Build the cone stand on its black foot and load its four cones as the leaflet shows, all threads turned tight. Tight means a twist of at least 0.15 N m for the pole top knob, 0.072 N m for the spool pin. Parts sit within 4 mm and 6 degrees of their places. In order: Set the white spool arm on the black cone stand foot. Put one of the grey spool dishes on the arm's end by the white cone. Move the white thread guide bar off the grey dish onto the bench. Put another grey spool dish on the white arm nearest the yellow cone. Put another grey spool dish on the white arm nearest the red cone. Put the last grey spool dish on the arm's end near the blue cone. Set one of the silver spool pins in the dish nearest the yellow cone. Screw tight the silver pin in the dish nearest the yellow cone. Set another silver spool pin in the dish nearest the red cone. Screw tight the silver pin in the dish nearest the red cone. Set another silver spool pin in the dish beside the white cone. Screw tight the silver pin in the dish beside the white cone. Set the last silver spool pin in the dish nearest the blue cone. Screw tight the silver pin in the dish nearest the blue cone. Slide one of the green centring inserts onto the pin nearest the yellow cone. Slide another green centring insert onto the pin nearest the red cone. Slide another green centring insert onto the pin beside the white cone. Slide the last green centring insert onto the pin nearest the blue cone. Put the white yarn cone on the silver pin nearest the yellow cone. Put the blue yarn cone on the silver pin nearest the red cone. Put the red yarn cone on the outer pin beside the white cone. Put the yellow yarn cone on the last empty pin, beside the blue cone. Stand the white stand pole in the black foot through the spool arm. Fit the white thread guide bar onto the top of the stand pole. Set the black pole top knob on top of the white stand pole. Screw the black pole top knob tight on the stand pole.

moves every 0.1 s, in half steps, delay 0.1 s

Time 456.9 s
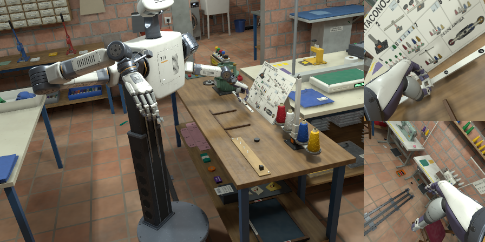C526 R457615523500600500558500419096t515488623i521606624m504606625r487607622l472604602e363588553 L580722776500600500402500480022t515474624i524437625m507436625r490458556l478459551e478650764

R500454498e500454500 L500454498e500454500
R500456500e500454500 L500454500e500454500
R500458500e498454502 L500456500e500456500
R500466500e497454505 L500466500e502460498
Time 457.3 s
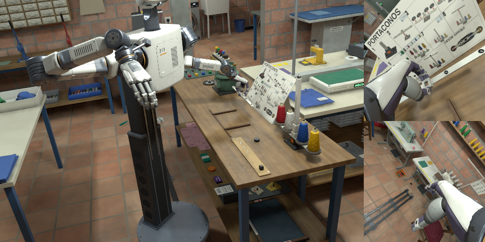C526 R457606523500600500558500419096t515488623i521606624m504606625r487607622l472604602e363579553 L580713776500600500402500480022t515474624i524437625m507436625r490458556l478459551e478641764

R498482500e495466507 L500482500e504474497
Le502488498
hold
Lt503471489r499499499
